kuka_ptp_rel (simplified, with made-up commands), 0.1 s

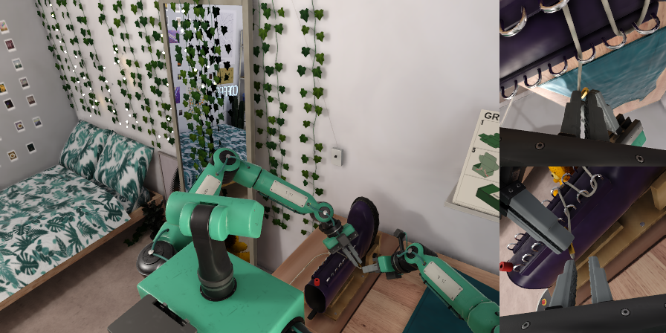R joints 82 48 -96 96 -56 46 -24, 607 -115 910, 0 74 -67, 81 -40 -44, 16. L joints 106 17 -126 91 -33 27 87, 607 -70 922, -1 -67 -75, 81 -44 39, 6. Torso joints 607. Base. Camera -308 -469 1903, 63 58 -51, 63 -77 -10

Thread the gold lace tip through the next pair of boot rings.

R: PTP_REL {A1 -0.75, A2 -0.03, A3 1.23, A4 0.05, A5 -0.99, A6 0.52, A7 -8.23}
L: PTP_REL {A1 1.02, A2 -0.71, A3 -1.41, A4 -0.03, A5 3.69, A6 -0.36, A7 6.55}
L: GRIP(0.0)
